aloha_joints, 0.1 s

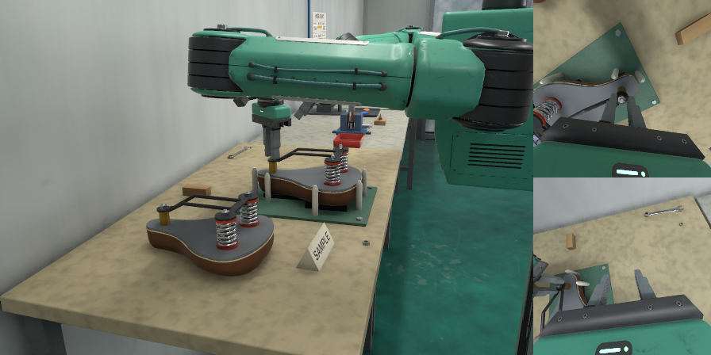R joints 97 63 -93 138 -122 80 77, 514 -245 191, 61 1 -79, 2 -100 0, 46. L joints 95 11 -96 95 -85 84 136, 532 -58 121, 0 0 -100, 80 -60 0, 20. Torso joints 592. Base. Camera 118 969 414, 37 -88 -31, -93 -38 -3
[1.662, 0.195, -1.678, 1.655, -1.490, 1.469, 2.375, 0.18, 1.692, 1.103, -1.618, 2.414, -2.135, 1.402, 1.347, 0.42, 0.592, 0.000, 0.000, 0.000]

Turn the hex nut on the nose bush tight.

[1.662, 0.194, -1.678, 1.654, -1.490, 1.470, 2.367, 0.00, 1.692, 1.103, -1.618, 2.414, -2.135, 1.402, 1.347, 0.42, 0.592, 0.000, 0.000, 0.000]
